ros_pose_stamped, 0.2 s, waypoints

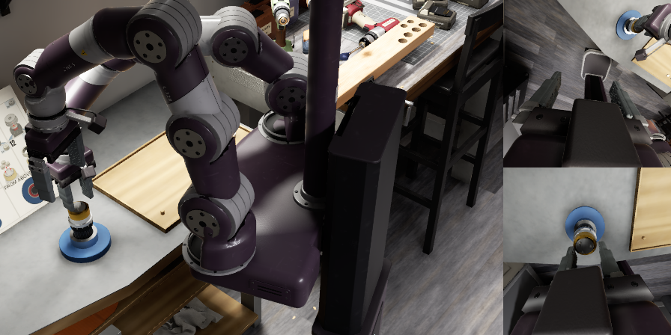R 495 -2 149, 0 -1 -100, -33 -94 1, 44. L 371 185 399, 0 0 -100, 0 -100 0, 94. Base. Camera -344 1052 1309, 28 -71 -64, -93 -36 -1
right_pose: {position: {x: 0.4952, y: -0.0019, z: 0.1485}, orientation: {x: 0.986, y: -0.166, z: -0.001, w: 0.003}}
right_gripper: {position: 0.0441}
left_pose: {position: {x: 0.3714, y: 0.1848, z: 0.3988}, orientation: {x: 1.000, y: 0.000, z: -0.001, w: 0.001}}
left_gripper: {position: 0.0940}
base: {forward: 0.0000, left: 0.0000, turn_left: 0.000}

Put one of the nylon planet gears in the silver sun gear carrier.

right_pose: {position: {x: 0.4832, y: -0.0258, z: 0.1687}, orientation: {x: 0.986, y: -0.168, z: -0.003, w: -0.002}}
left_pose: {position: {x: 0.3710, y: 0.1843, z: 0.3990}, orientation: {x: 1.000, y: 0.000, z: 0.000, w: 0.000}}
base: {forward: 0.0000, left: 0.0001, turn_left: 0.000}
